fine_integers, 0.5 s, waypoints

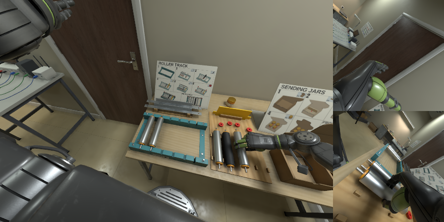R 454 -262 62, 13 24 -96, -12 97 22, 34, tips 15 24 124, 23 73 125, 7 73 125, -10 41 58, -21 41 52. L 382 341 622, 99 -15 3, -14 -99 -2, 96, tips 15 12 123, 21 -106 124, 4 -106 125, -13 -107 122, -28 -104 102. Base. Head 20 48. Camera 96 26 626, 62 23 -75, 34 -94 0
45447,-26211,6231,-1650,29756,3466,3385,1509,2435,12409,2320,7329,12487,658,7309,12518,-1011,4090,5756,-2147,4068,5246,38230,34091,62165,21227,-1770,21852,9600,1503,1205,12306,2111,-10576,12420,398,-10631,12527,-1254,-10685,12157,-2815,-10443,10218,0,0,0,3476,8461

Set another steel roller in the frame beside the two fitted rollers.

44480,-16868,11732,-1661,29752,3480,2022,1777,5265,11477,2182,5984,12189,608,5889,12071,-992,4350,5526,-2112,4107,5150,38193,34179,62149,21215,-1770,21866,9600,1501,1195,12310,2112,-10562,12425,398,-10616,12531,-1257,-10692,12153,-2816,-10435,10223,9,3,-2,3476,8461
